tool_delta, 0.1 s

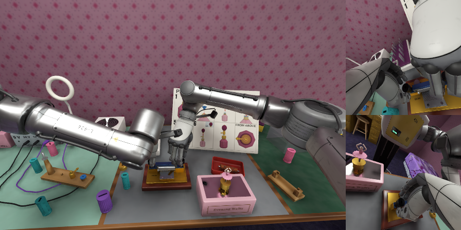R 33 408 453, -2 100 0, -52 -1 -86, 32, tips 15 26 134, 26 74 135, 7 74 135, -11 43 71. L -82 407 448, 2 100 -1, 33 -1 -94, 32, tips 15 -26 134, 25 -74 135, 7 -74 135, -11 -44 71. Base. Camera 1299, 0 45 90, 100 0 0

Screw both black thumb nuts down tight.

R500500503500502473499t500500500i500499500m500500500r500500500 L500501503502499473501t500501500m500500500r500500500 B500500500
